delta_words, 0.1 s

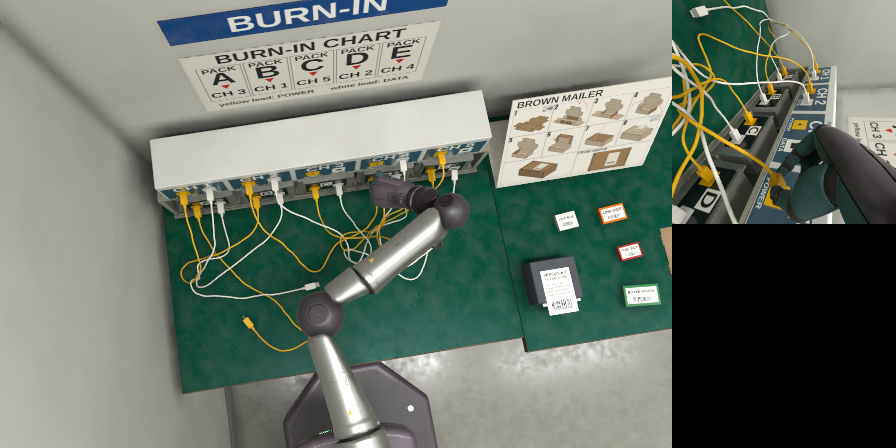R 116 1368 365, -10 75 66, -99 0 -16, 4, tips 14 33 124, 16 58 125, 7 46 63, -10 42 56, -22 41 51. Base. Camera 1581, 0 98 19, 100 0 0

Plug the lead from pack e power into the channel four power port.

R left 1 away 4 tipaway 0 close 4t502520492i503480491m500500500r500500500l500500500
